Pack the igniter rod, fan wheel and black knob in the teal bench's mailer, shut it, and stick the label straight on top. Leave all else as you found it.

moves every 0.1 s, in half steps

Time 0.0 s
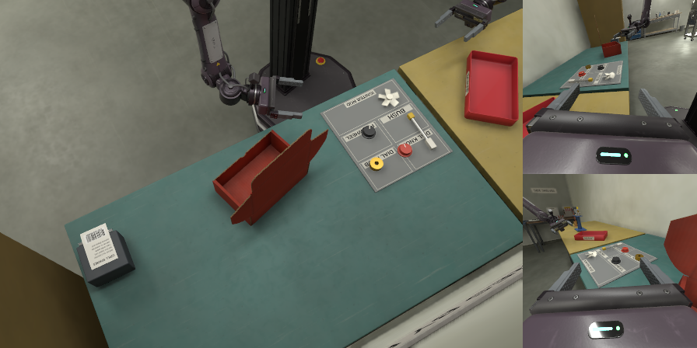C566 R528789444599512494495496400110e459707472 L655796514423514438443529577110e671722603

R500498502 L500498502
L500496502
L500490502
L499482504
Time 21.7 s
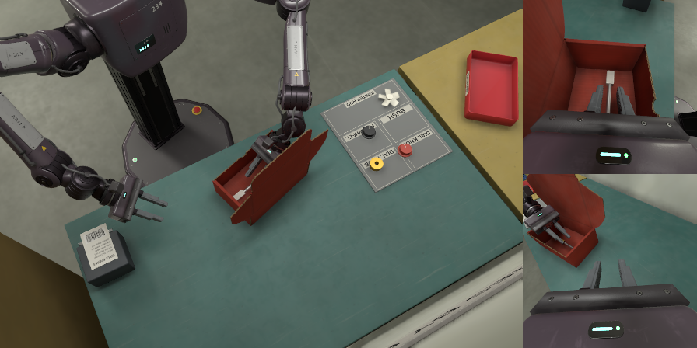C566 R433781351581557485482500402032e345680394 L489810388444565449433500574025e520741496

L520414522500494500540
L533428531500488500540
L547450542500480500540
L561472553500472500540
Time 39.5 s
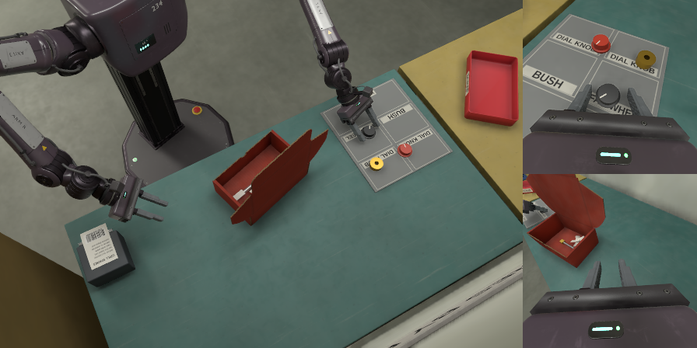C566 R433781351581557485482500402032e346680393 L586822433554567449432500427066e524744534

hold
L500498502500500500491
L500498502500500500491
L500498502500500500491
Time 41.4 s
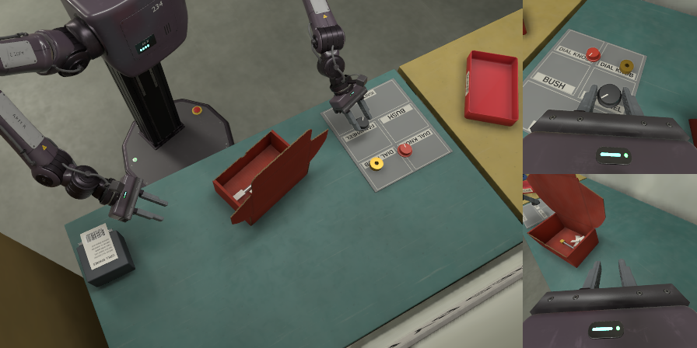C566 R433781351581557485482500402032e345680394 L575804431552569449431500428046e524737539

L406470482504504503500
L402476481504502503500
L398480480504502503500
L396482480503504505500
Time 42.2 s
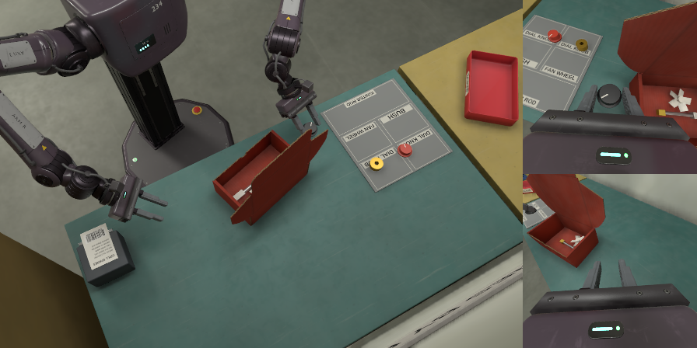C566 R433781351581557485482500402032e346680394 L533796420547573450427500432046e526734525

L424496432504504503500e494504397
L429500427504504503500e484500393
L433504426502502502500
L440508431502502502500
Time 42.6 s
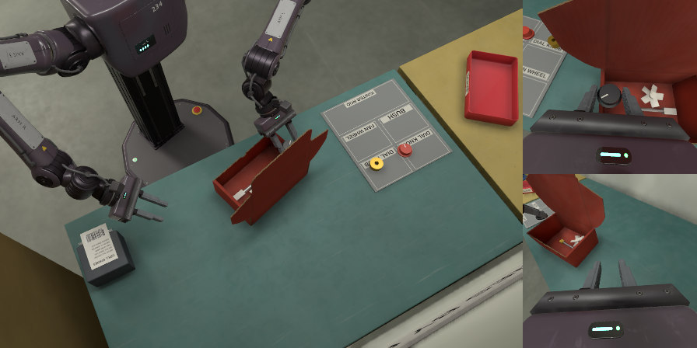C566 R433781350581557485482500402032e346680394 L517796403544575451426500433046e523735502

L454524442502502502500
L474540454502502502500
L494558468
L508568479
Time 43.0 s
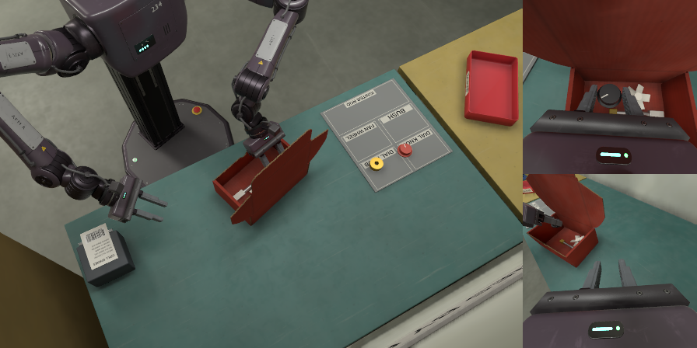C566 R433781350581557485482500402032e346680394 L511805392543577452425501434046e518739490

L513570486
L512562490
L509548496
L504534499
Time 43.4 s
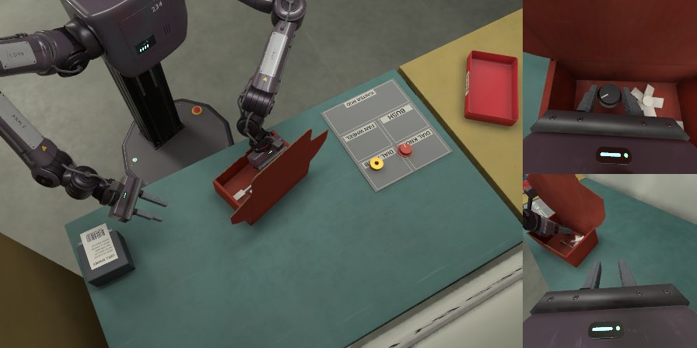C566 R433781351581557485482500402032e346680394 L513819389543577452425500434046e517744489

L502520500
L500510502
L499504504
hold
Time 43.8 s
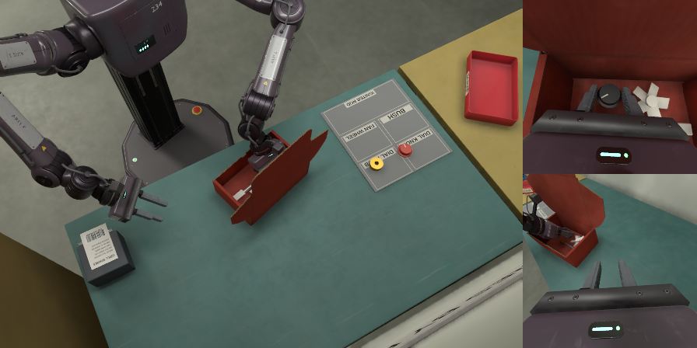C566 R433781351581557485482500402032e345680394 L513822389543577452425500434046e516746489

hold
hold
hold
L502498502500500500515
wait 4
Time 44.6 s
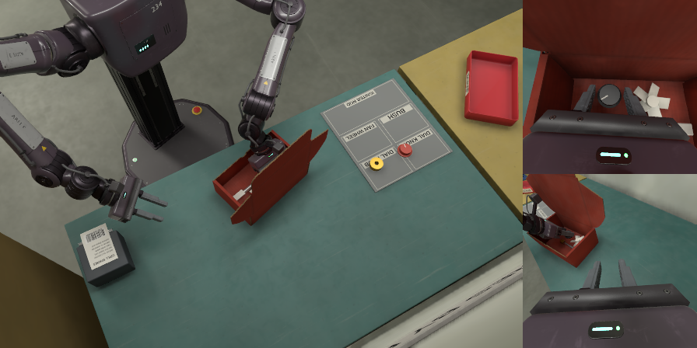C566 R433781351581557485482500402032e346680394 L514822389543577452425500434059e516746489

hold
hold
L497492504
L497482504
L497464507
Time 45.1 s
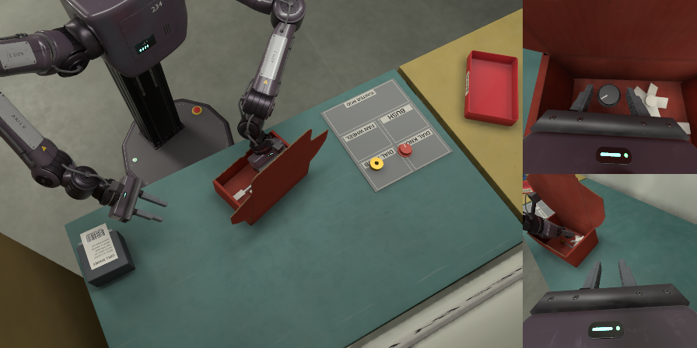C566 R433781351581557485482500402032e345680394 L513820389543577452425500434061e516745489

L494446511
L489426516e506468501
L484414521500502500491
L486414522500506500500
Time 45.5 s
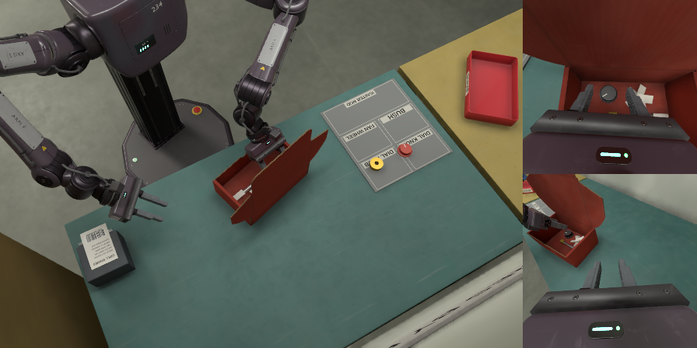C566 R433781351581557485482500402032e345680394 L511806392542576451424500435061e518739491

L493426523502512500500
L500440520504520501500
L504454519504528501491
L509460518504532499500
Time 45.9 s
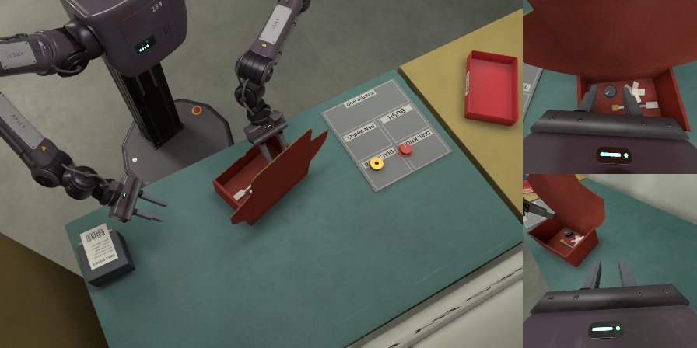C566 R433781351581557485482500402032e345680394 L510792396535578447416501447043e522733499

L511466516504532499491
Re474516497 L506480509504520501500
Re449532498 L501494504502508500491
Re441540499
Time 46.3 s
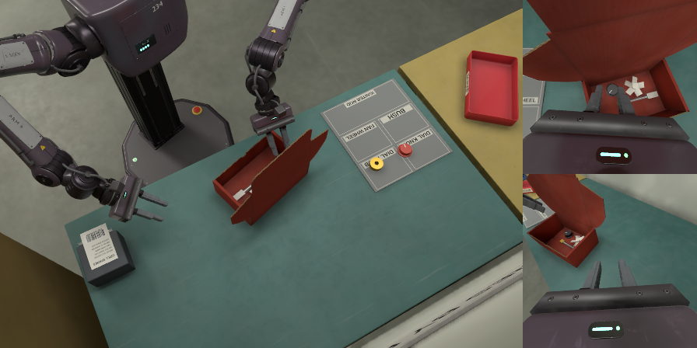C566 R433781351581557485482500402032e340683394 L512788398526579445408503461025e524731505

Re445542499 L498498502500500500497
Re449544500 L500498502
Re453548499
Re455550499
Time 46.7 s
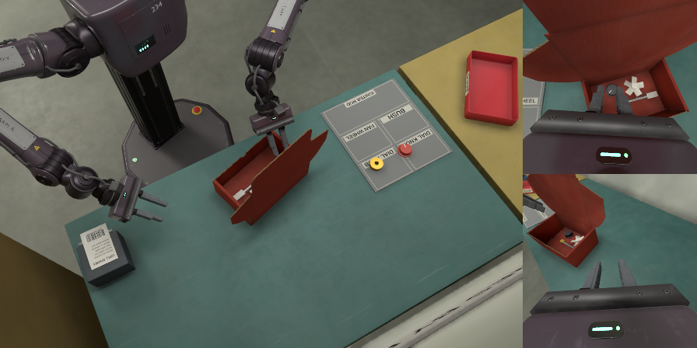C566 R433781351581557485482500402032e328692395 L512788398526579445408503461022e524731505

Re459552500
Re465552499
Re469550500
Re474550499
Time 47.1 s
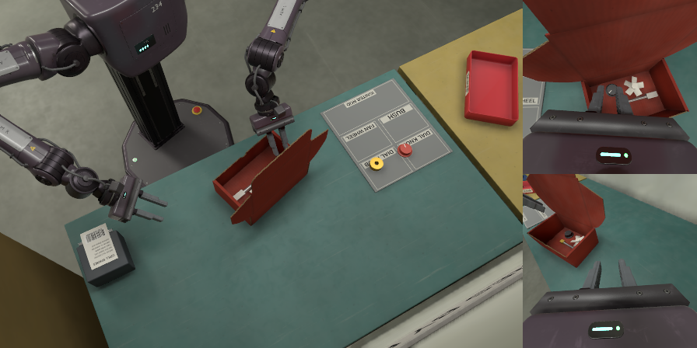C566 R433781351581557485482500402032e320703395 L512788398526579445408503461022e524731505

Re478548500
Re480546500
Re484544499
Re486540499
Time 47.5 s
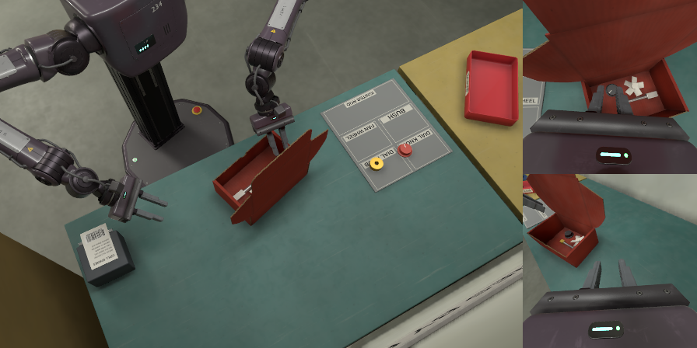C566 R433781351581557485482500402032e315712396 L512788398526579445408503461022e524731505

Re490538498
Re492534498
Re496530497
Re496530497
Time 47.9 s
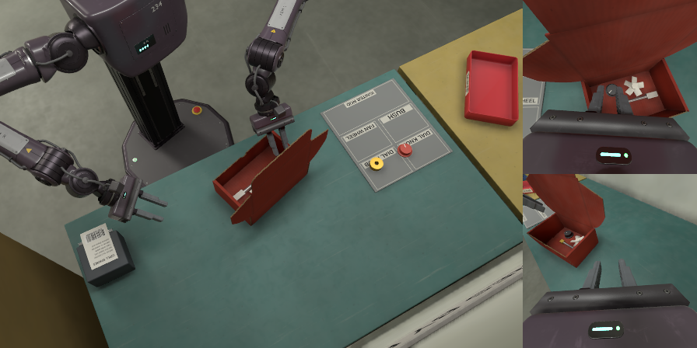C566 R433781351581557485482500402032e313718397 L512788398526579445408503461022e524731505

Re494528499
hold
Re498522498
Re498528498
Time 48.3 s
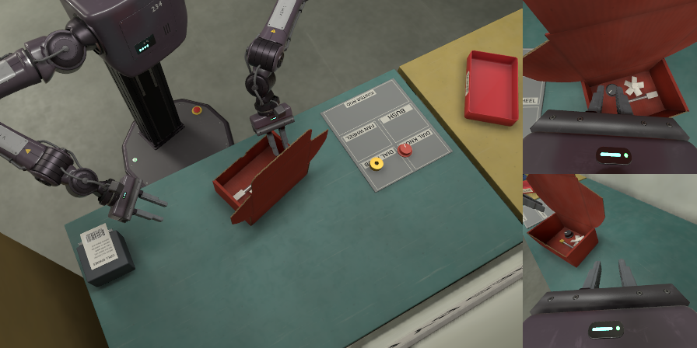C566 R433781351581557485482500402032e312722397 L512788398526579445408503461022e524731505

hold
Re501518496
hold
Re501520496
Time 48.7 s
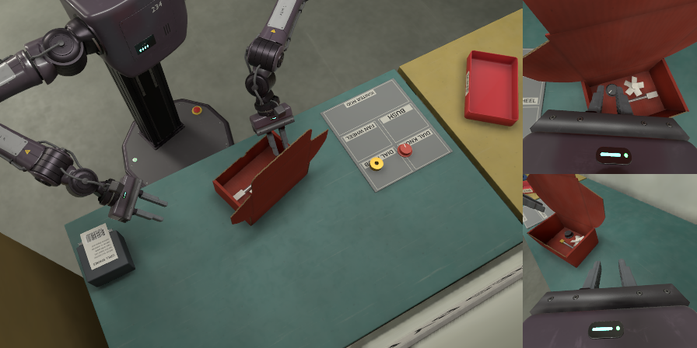C566 R433781351581557485482500402032e311726397 L512788398526579445408503461022e524731505

hold
R502496502500500500489
R505496505500498502500 L503490507500508500500
R513494509498494502500 L508478514502522500500
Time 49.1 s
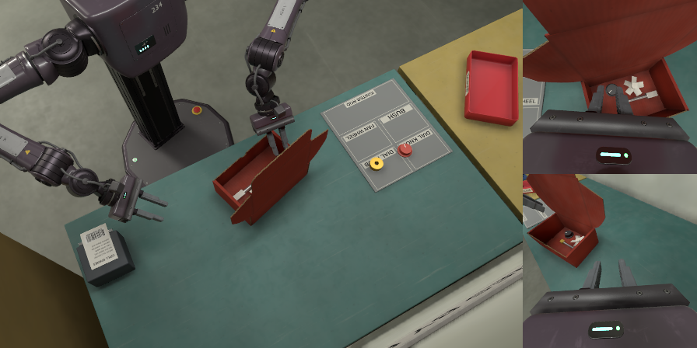C566 R433781351580558486482500402032e311728397 L512787398525579444407503463022e524731506

R526490515497488506500 L513468519504532501500
R541484520496482509500 L515464519506536499500
R555478523496476511500 L513466517506536499500
R562476526497472514500 L511466516504534501500
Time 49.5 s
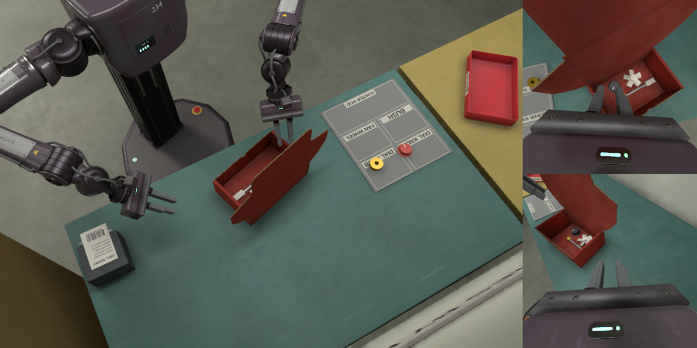C566 R442778354578562495496497400021e318730389 L515780402511581443401504488022e525728513

R568474529497470516500e580500436 L511466518504534501500e500478520
R569474532495470517500e590482438 L512466521506536499500e500476512
R567472531493470515500 L512466523506536499500
R565476531495470515500 L512468523506534501500
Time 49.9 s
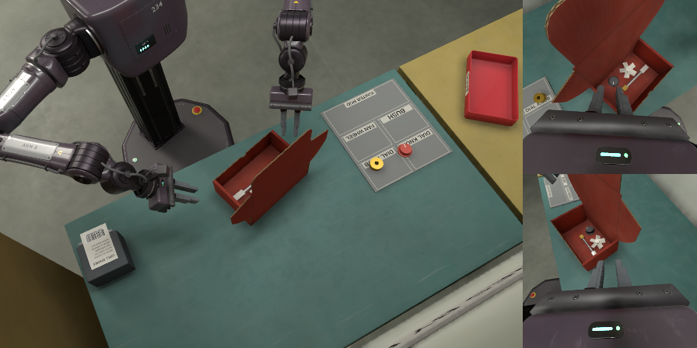C566 R457773360570571510519495402021e336729377 L517773405496584446401504515022e525724517

R566474529495470515500 L515466519506534501500
R566474529495470515500 L517472516506536499500
R563476520495470515500 L524480511506536499500
R557480509495470515500 L534488503504534501500e489462461
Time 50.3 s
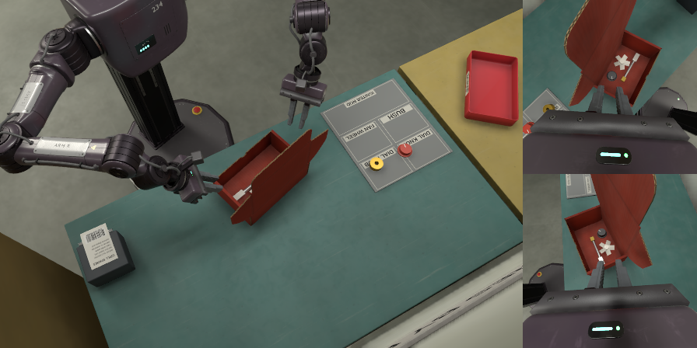C566 R471768365557579522542495409021e359723370 L522767408482586452409503541022e524719514

R547488487495470515500 L544496494504534501500e482450446
R538496461495468515500e621442515 L553500490504536499500e473448428
R527504444495472513500e623434530 L553504488506532499500e463454409
R517504434496476511500e626442545 L549504487504528499500e454462399
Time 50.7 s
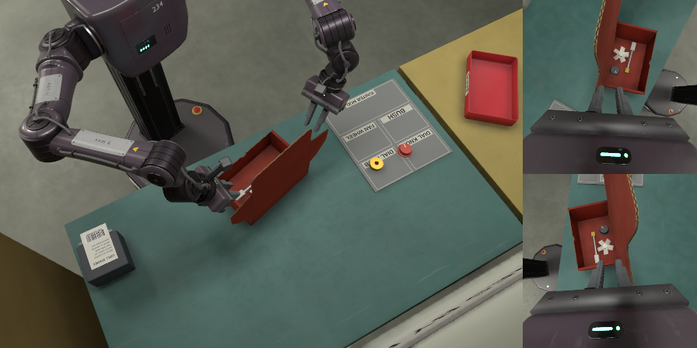C566 R480767358541586531562499422021e384710372 L533768406470588462422500563022e519709500

R509504443496482509500e615462547 L536502491502522498500e454478412
R505498462495488505500 L523498496500514498500e464490434
R501496484 L510496502500508498500
R498496498498498500500
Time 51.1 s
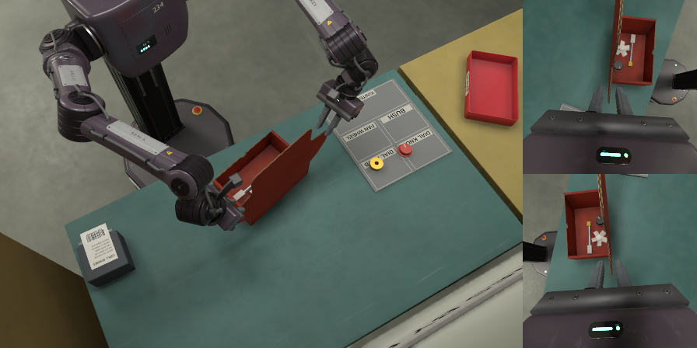C566 R483768349534588533570500428021e401705380 L540768404466588467431500572022e512705488

hold
hold
hold
hold
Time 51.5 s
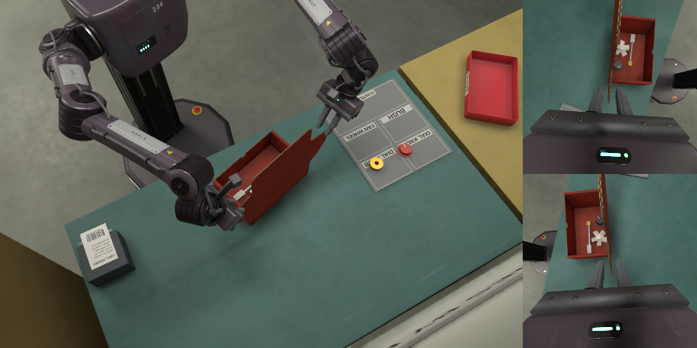C566 R482768349534588533570500429021e401705380 L539767404466588467431500572022e512705488

hold
R495502507 L495502507
hold
hold
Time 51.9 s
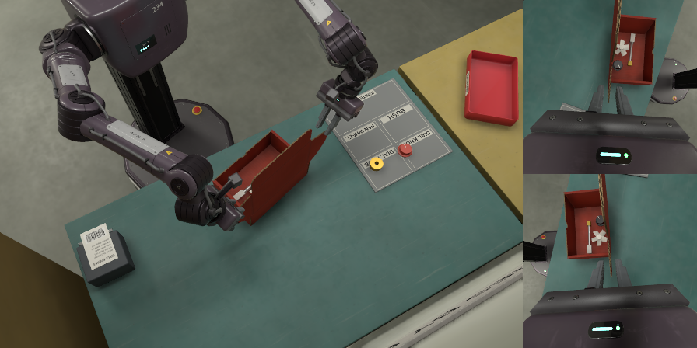C566 R482768349534588533570500428021e401705380 L539768405466588467431500572022e512705488

hold
R499506506 L494506501
R502512509 L490514498
R506522513e502508498 L487524495
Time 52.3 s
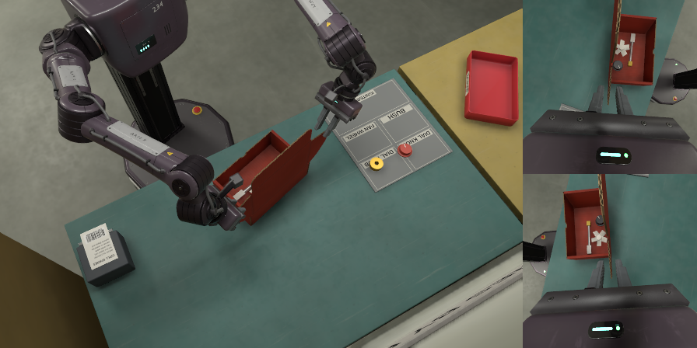C566 R483770350534588533570500429021e401705380 L538770404467588468431500572022e513705488

R509530516 L485530493
R509532516 L485532493
R509530516 L485530491
R506522513 L487524495
